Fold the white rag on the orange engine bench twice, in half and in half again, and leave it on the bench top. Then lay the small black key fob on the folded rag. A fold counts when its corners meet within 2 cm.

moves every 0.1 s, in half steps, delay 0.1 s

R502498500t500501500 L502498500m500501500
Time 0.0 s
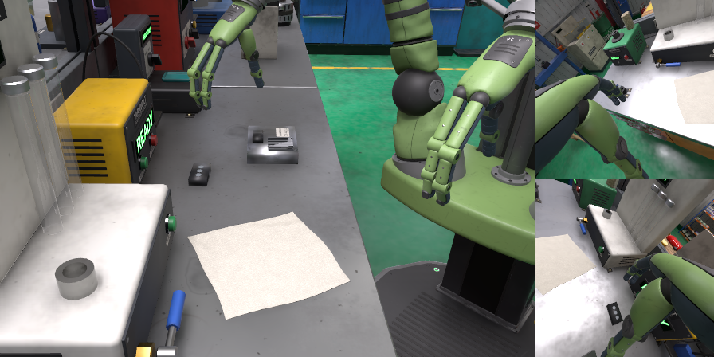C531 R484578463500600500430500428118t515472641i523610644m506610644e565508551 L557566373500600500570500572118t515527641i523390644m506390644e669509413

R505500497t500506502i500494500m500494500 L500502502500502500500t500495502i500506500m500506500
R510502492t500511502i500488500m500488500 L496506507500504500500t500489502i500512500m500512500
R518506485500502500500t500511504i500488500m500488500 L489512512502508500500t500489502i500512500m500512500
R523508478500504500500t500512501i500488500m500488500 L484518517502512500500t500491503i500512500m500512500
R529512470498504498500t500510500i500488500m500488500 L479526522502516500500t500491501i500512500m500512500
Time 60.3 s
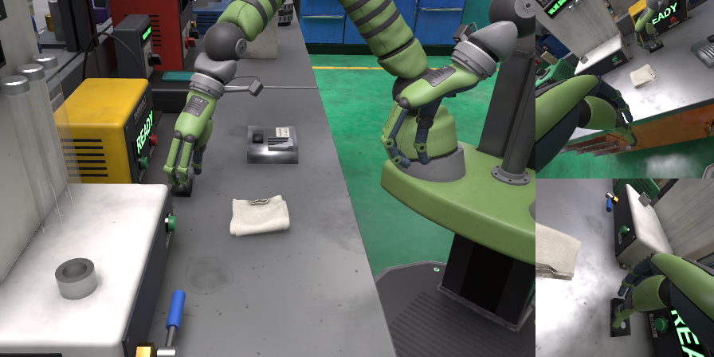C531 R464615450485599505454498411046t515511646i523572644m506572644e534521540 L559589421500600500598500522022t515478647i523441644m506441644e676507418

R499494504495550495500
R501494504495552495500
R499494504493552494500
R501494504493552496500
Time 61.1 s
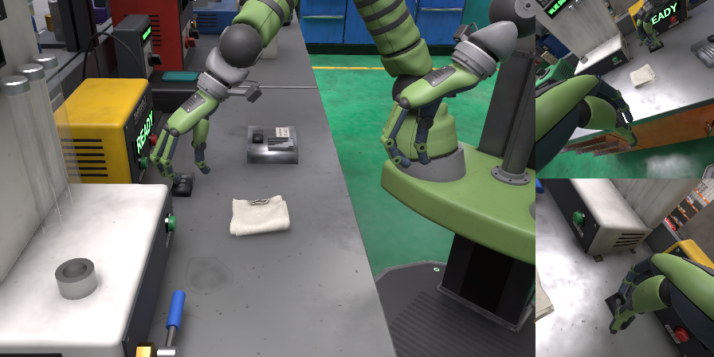C531 R463614451495600505413498450049t515509646i523573644m506573644e540516531 L559589421500600500598500522022t515478647i523441644m506441644e676507418

R501496504495550495500
R501496506495550495500
R501496504495552495500
R501496504495550495500
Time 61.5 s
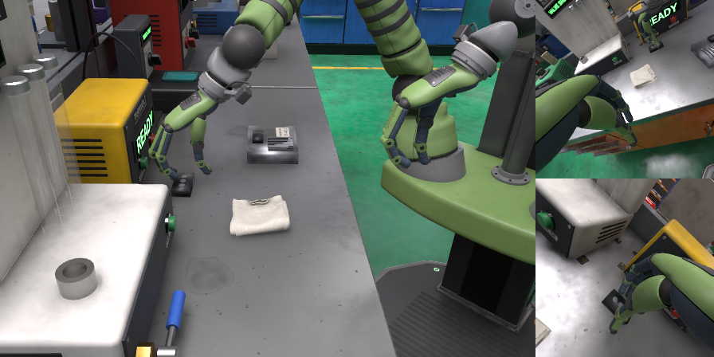C531 R463613452499600503403500477049t515509646i523573644m506573644e540516528 L559589421500600500598500522022t515478647i523441644m506441644e676507418

R501496504495544497500
R501496504497536497500
hold
hold
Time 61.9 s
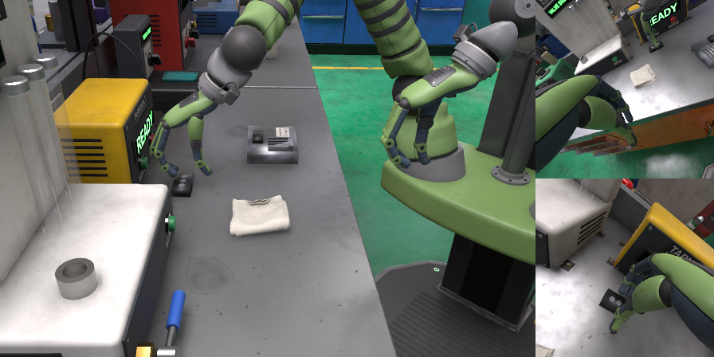C531 R463613452501600500400501498049t515509646i523573644m506573644e539517525 L559589421500600500598500522022t515478647i523441644m506441644e676507418

R502498500500504500500
hold
hold
hold
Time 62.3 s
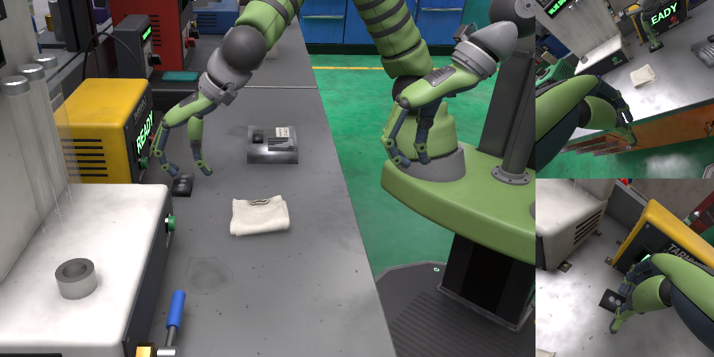C531 R463613452502600500400502500049t515509646i523573644m506573644e539517525 L559589421500600500598500522022t515478647i523441644m506441644e676507418

R489506502e486510499
R479514502500502498500
R477524503
R485528501
R494530501
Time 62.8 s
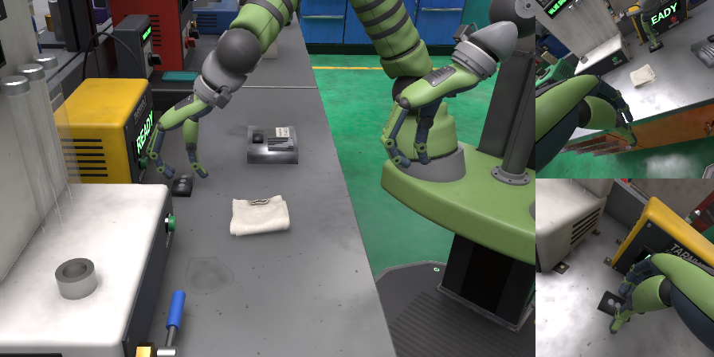C531 R461615452502600500400502501049t515509646i523573644m506573644e537519524 L559589421500600500598500522022t515478647i523441644m506441644e676507418

R498528502
R502520500
R502510500
hold
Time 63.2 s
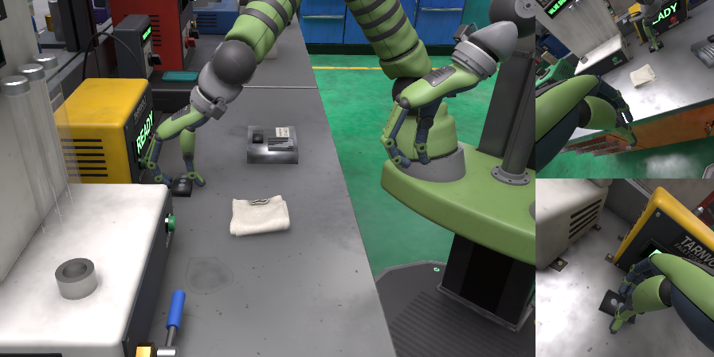C531 R460620452503600500400502501049t515509646i523573644m506573644e535520523 L559589421500600500598500522022t515478647i523441644m506441644e676507418

Rt500503500i500497500m500497500
Rt500505500i500495500m500495500
Rt500505500m500495500
Rt499505500i500495500m500495500
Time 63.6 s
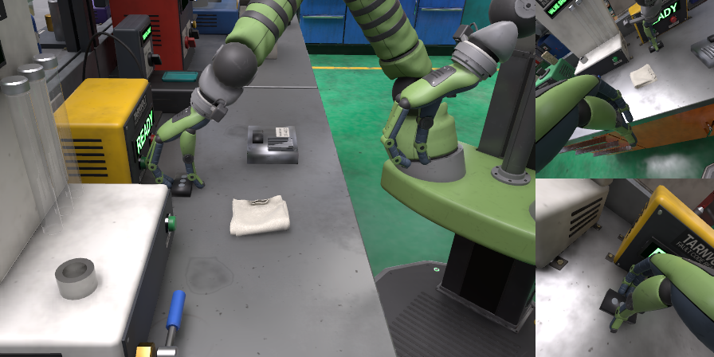C531 R460621452502600500400502501041t515513646i523570644m506569644e535520523 L559589421500600500598500522022t515478647i523441644m506441644e676507418

Rt499500500i500495500m500499500
Rt500503500i499498499m500499499
Rt501511501i499495498m500497498
Rt501519501i499492497m500494498
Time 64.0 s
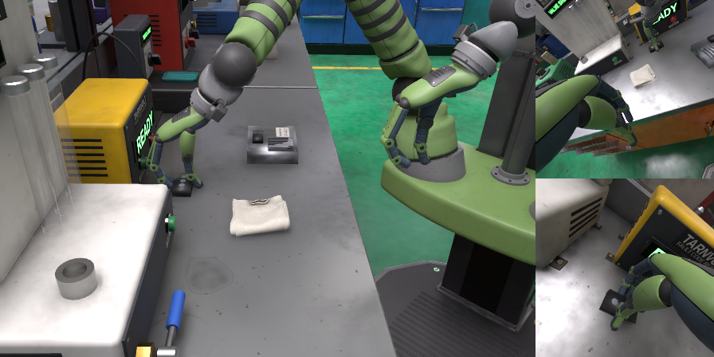C531 R460621452502600500400502501039t515514646i523567644m506568644e535520523 L559589421500600500598500522022t515478647i523441644m506441644e676507418

Rt501520501i499490497m500493498
Ri499489497
Rm500492498
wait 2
R508482500
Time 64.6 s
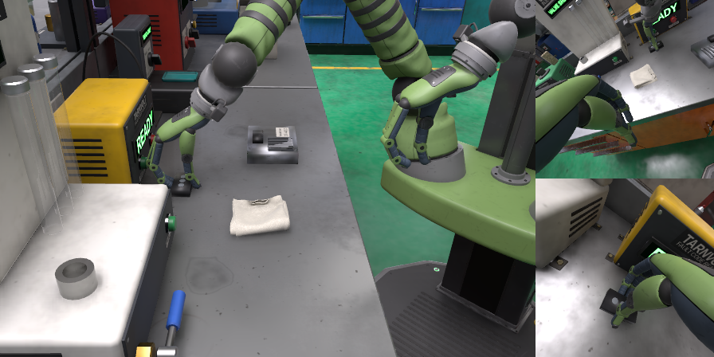C531 R460621452502600500400502501035t515518647i523568643m506568644e535520523 L559589421500600500598500522022t515478647i523441644m506441644e676507418

R516466500500498500500
R528452494500492500500
R535450489500484500500
R536460485500472500500
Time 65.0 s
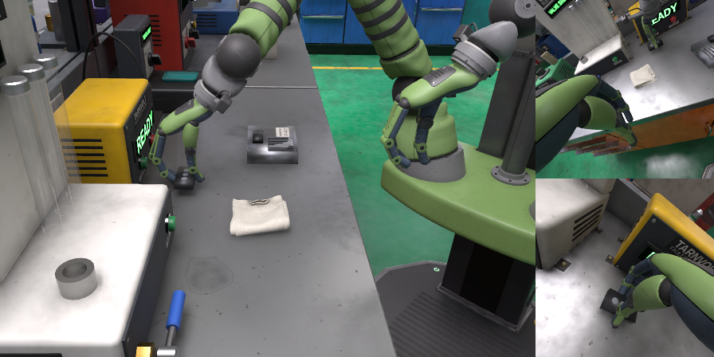C531 R463615452503600500400503498035t515518647i523568643m506568644e538518525 L559589421500600500598500522022t515478647i523441644m506441644e676507418

R534472485500462500500
R533484483500454500500
R533490481500452500500
R533494479500450500500
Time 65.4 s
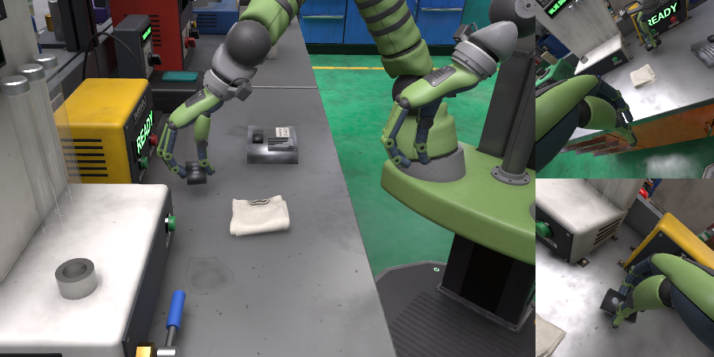C531 R468612449502600501403503475035t515518647i523568643m506568644e541516529 L559589421500600500598500522022t515478647i523441644m506441644e676507418

R534494477498450500500
R534496477498450500500
R534494477498450500500
R533494479500450500500t502517500
